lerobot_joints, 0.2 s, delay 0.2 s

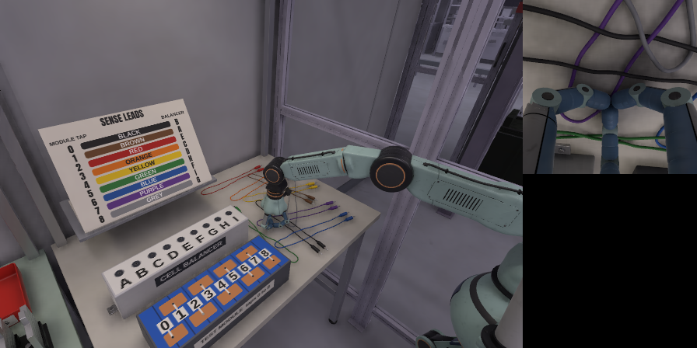R joints -35 70 39 -4 65 -138, 548 412 -2, 1 1 -100, -100 8 -1, 3, tips 0 -9 132, 9 6 131, -8 5 132. Torso joints 279. Base. Camera -135 813 742, 75 -38 -54, -44 -90 3
{"j1.pos": -35.5, "j2.pos": 69.8, "j3.pos": 38.7, "j4.pos": -4.5, "j5.pos": 64.5, "j6.pos": -138.1, "grip.pos": 2, "thumb_x.pos": 0.0, "thumb_y.pos": -8.5, "thumb_z.pos": 131.5, "index_x.pos": 9.2, "index_y.pos": 5.6, "index_z.pos": 131.3, "middle_x.pos": -8.3, "middle_y.pos": 5.0, "middle_z.pos": 131.5, "t1.pos": 278.9, "forward.pos": 0.0, "left.pos": 0.0, "turn_left.pos": 0.0}

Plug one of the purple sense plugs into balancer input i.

{"j1.pos": -35.4, "j2.pos": 70.8, "j3.pos": 37.7, "j4.pos": -4.5, "j5.pos": 64.9, "j6.pos": -138.1, "grip.pos": 0, "thumb_x.pos": 0.0, "thumb_y.pos": -8.6, "thumb_z.pos": 132.6, "index_x.pos": 4.8, "index_y.pos": 2.3, "index_z.pos": 132.5, "middle_x.pos": -8.1, "middle_y.pos": 3.8, "middle_z.pos": 132.7, "t1.pos": 278.6, "forward.pos": 0.0, "left.pos": 0.0, "turn_left.pos": 0.0}
